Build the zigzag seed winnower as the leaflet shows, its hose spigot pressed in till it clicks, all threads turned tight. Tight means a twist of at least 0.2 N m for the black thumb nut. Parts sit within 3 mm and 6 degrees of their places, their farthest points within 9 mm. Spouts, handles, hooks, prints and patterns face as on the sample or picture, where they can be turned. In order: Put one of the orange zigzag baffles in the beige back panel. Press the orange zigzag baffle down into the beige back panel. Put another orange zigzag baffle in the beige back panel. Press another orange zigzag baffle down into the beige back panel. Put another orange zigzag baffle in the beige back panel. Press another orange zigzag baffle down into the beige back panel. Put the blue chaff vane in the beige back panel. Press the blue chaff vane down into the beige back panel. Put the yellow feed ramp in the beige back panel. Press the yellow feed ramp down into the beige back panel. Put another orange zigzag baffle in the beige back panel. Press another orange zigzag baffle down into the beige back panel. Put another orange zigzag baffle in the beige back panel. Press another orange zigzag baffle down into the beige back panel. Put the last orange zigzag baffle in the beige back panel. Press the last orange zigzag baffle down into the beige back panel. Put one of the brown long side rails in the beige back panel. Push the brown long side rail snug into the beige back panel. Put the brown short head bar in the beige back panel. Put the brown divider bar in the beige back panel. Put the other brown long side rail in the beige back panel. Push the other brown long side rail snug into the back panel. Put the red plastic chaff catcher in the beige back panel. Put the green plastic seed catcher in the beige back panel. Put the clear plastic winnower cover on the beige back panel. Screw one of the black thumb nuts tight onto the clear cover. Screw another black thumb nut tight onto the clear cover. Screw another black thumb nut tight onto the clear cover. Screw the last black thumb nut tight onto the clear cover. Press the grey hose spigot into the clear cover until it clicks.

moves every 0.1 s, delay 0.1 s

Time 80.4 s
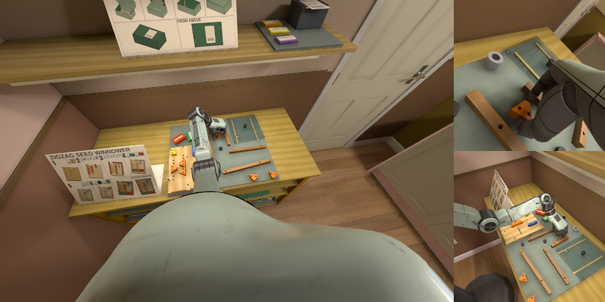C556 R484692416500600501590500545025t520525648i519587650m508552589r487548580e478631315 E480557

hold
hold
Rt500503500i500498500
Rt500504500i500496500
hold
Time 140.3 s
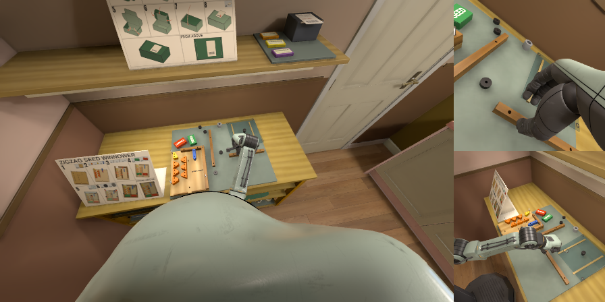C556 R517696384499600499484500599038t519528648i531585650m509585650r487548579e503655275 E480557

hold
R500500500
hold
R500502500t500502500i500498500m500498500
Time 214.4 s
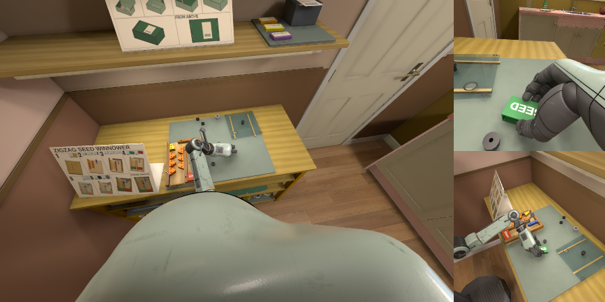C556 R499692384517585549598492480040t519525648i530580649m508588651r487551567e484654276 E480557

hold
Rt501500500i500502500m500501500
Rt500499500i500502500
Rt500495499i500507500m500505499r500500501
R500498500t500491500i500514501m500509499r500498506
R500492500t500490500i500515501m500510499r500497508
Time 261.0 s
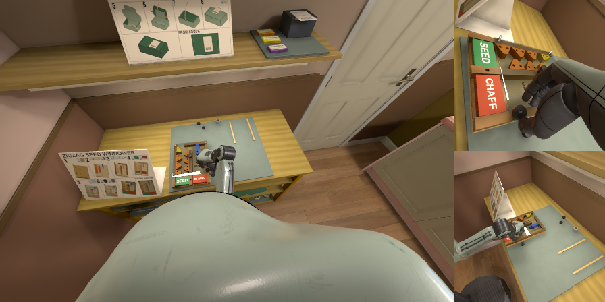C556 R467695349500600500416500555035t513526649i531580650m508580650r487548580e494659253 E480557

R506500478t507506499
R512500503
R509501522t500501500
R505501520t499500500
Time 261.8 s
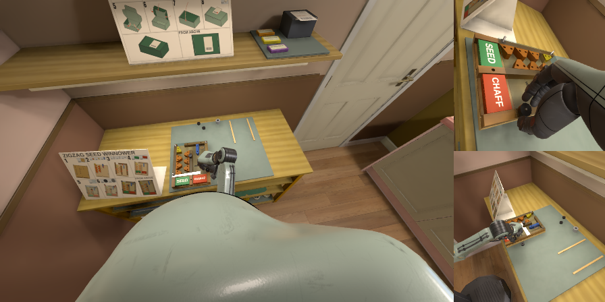C556 R470695351499600500417499555029t519532648i531580650m508581650r487548580e494659256 E480557

hold
R511501508
R519500514
R506499514
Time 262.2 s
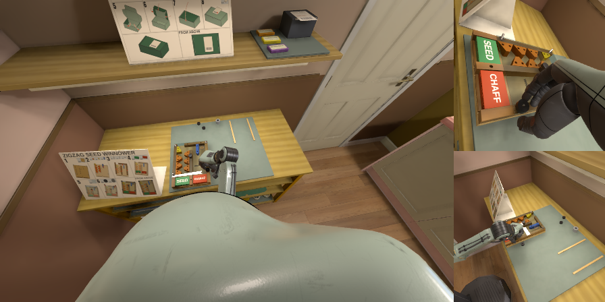C556 R474695354499600500417499555030t519532648i531581650m508581650r487548580e495659258 E480557

R487500507
R475499487
R475499468
R490500466t504501500
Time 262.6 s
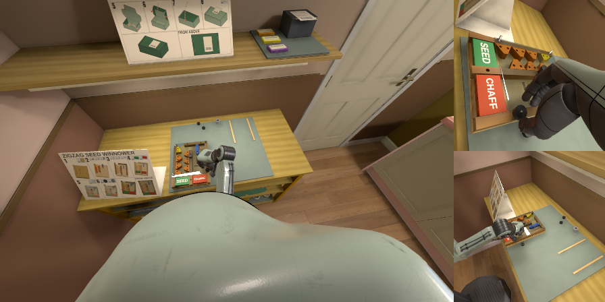C556 R467695349500600500417500555034t513527649i531580650m508581650r487548580e494659253 E480557

R506500477t508505500
R516500500t502502500
R518501519
R519501528t499500500
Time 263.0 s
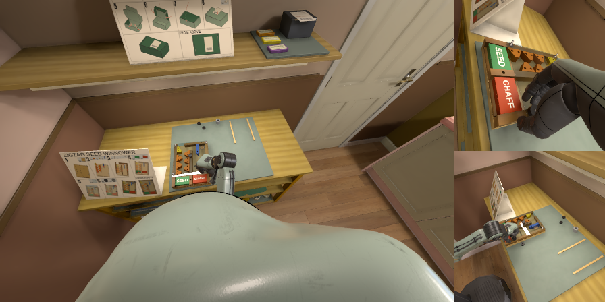C556 R471695348499600501416499555032t520532649i531580650m509585651r487548580e494660252 E480557

R517500527m499494498
R502499519m500499500
R485499508
R475499487
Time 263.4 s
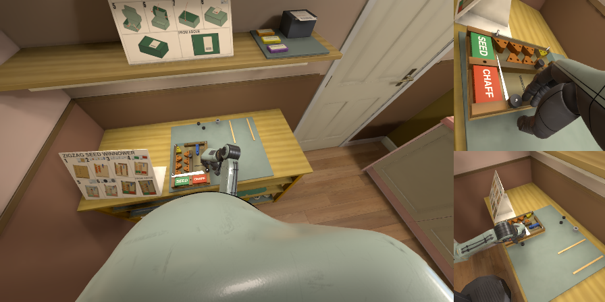C556 R472695355499600500416499555029t519532649i531580650m508581650r487548580e494659260 E480557

R475500469
R490500467
R506500478t507505500
R512500503t502502500
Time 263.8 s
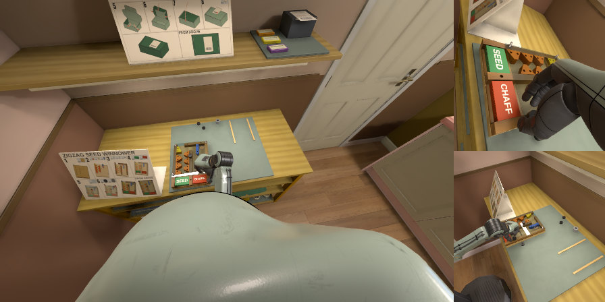C556 R468695345500600501417499555030t519531649i531580650m508581650r487548580e494660249 E480557

R509501522
R505501520
R502500508
hold
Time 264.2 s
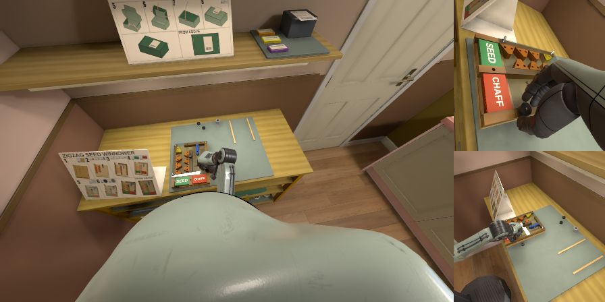C556 R470695350499600500416500555030t520532649i531580650m508581650r487548580e494659254 E480557

R500499498
hold
hold
R500501500
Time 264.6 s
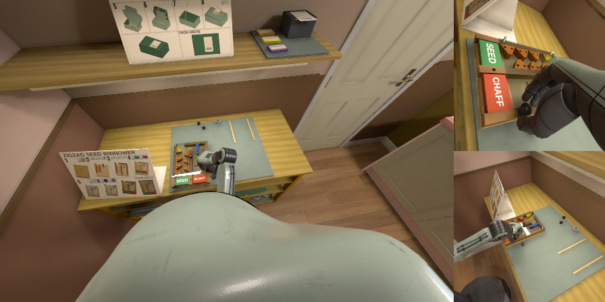C556 R470695350500600500417499555030t520532649i531580650m508581650r487548580e494659255 E480557

R499500498
hold
hold
hold
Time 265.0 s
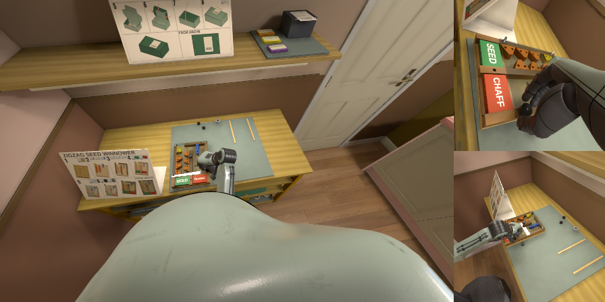C556 R470695350500600500417499555030t520532649i531580650m508581650r487548580e494659255 E480557

hold
hold
hold
R500499499
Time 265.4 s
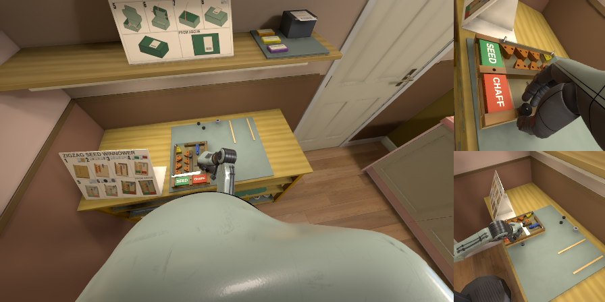C556 R470695350500600500417499555030t520532649i531580650m508581650r487548580e494659254 E480557

R500499499
hold
hold
Rt500503500i500496500m500496500
Rt500505500i500494500m500494500
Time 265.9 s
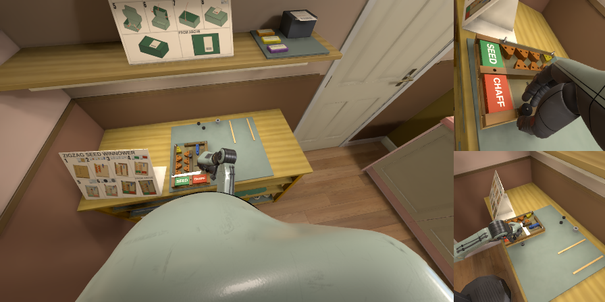C556 R470695350500600500417499555028t520532649i531580650m508580650r487548580e494659254 E480557

Ri500494500m500494500
Rt499504500i500494500m500494500
Rt499500500i500497500m500494500
Rt500501499m500499499
Rt501513496i499493497m500495497r500500499
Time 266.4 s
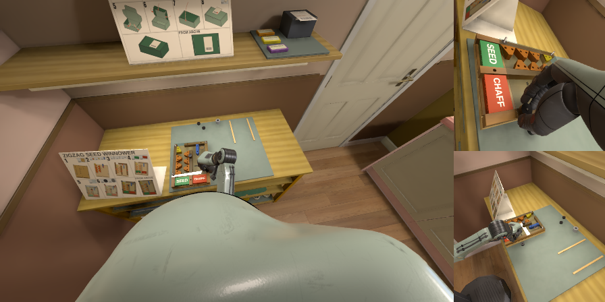C556 R470694350499600500417499555020t520535649i531574651m508573651r487548580e494659254 E480557

Rt502525492i498488496m499490495r500500496
Rt503529490i498486495m499487494
Rt503528490i497485495r500500496
R500500500500506500500t504529489i497484494m499486494r500500497
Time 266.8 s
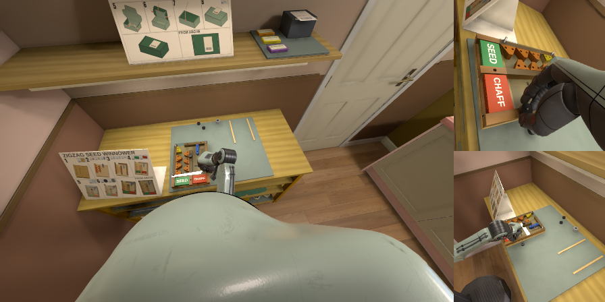C556 R470695349499600500416499555015t519538648i531573650m508572649r487548576e494659254 E480557

R500500500500518500500t504531488i497483494m499485493r500500497
R500499500500527500500t505531488r500500497
R500499500500529500500t505528489i497485494m500487494r500501497
R500500500500529500500t505523492i497488496m500489495r500501497
